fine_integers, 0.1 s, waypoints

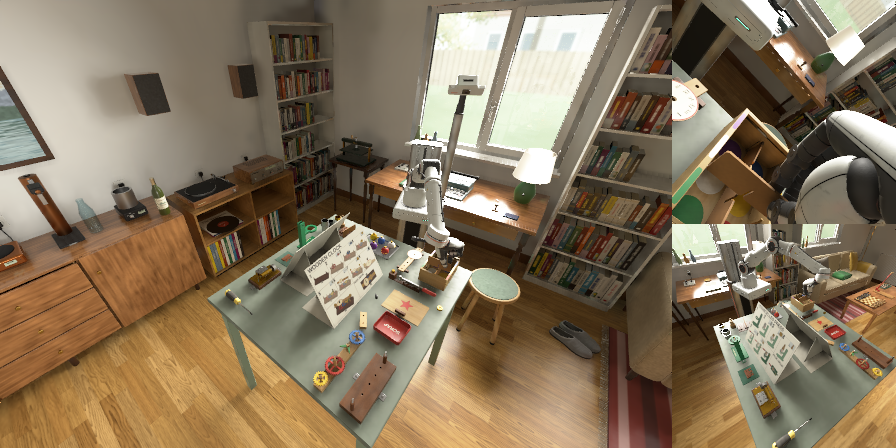R 592 261 119, -2 22 -97, -96 25 8, 0, tips 21 57 176, 33 75 178, 9 75 177, -14 61 79, -31 59 72. Base. Camera 1767 191 1064, -76 -34 -56, -40 92 -1
59161,26059,11864,-18250,23877,2861,0,2098,5660,17580,3287,7504,17782,905,7515,17745,-1404,6130,7939,-3120,5920,7220,0,0,0

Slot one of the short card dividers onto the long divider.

59145,25996,11507,-18259,23884,2849,0,2405,7957,16675,3092,6501,17317,795,6371,17171,-1422,6168,7905,-3028,5825,7288,0,-11,4
